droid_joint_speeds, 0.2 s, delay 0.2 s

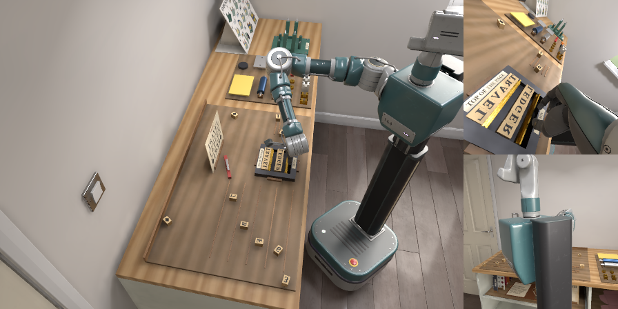R joints 94 48 -120 116 96 -99 -157, 357 -228 915, -1 0 -100, -72 -70 1, 10, tips 15 29 124, 15 65 125, 6 44 74, -10 40 66, -21 39 60. Torso joints 740. Base. Camera 1071 436 2030, -36 -55 -75, -83 56 -2

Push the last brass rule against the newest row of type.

[-0.11, -0.03, -0.02, -0.06, -0.09, 0.09, -0.01, 0.90, 0.000, 0.000, 0.000, 0.000, 0.000, 0.000, 0.000, 0.000, 0.000, 0.000, 0.000, 0.000, 0.000, 0.000, 0.000, 0.000, 0.000, 0.000, 0.00]
